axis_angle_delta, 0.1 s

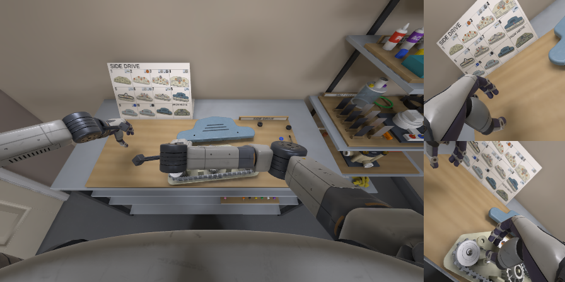R 423 126 129, 0 0 -100, 99 12 0, 15, tips 15 31 124, 24 62 125, 7 61 125, -10 43 56, -22 42 51. L 518 361 141, 0 0 -100, -100 -5 0, 49, tips 15 -15 124, 24 -79 126, 7 -79 126, -10 -40 66, -22 -39 60. Base. Head 0 54. Camera 123 0 675, 58 0 -81, 0 -100 0

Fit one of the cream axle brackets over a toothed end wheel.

right position: -0.8 0.0 -0.3; rotation: -0.71 0.71 0.00 0.7; gripper: 0.1; thumb: 0.1 1.4 -0.4; index: -0.1 -0.6 -0.2; middle: -0.1 -0.7 -0.3; ring: 0.0 0.0 0.0; little: 0.1 -0.1 0.1
left position: 0.0 0.0 0.0; gripper: 4.9; thumb: 0.0 0.0 0.0; index: 0.0 0.0 0.0; middle: 0.0 0.0 0.0; ring: 0.0 0.0 0.0; little: 0.0 0.0 0.0
base: 0.0 0.0 0.0
head: -0.1 0.0
